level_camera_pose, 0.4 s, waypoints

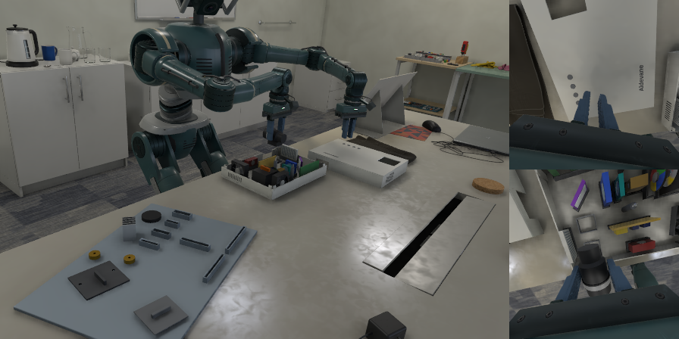R 108 467 1408, 0 100 1, -67 0 -75, 47. L 390 474 1497, 1 100 0, -91 1 -41, 16. Base. Camera 578, 3 40 92, 100 -7 0
R527617602500600501433500425047 L597619624501600500409501459016 B500500500

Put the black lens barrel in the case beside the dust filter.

R527620602500600501433501425043 L597618624
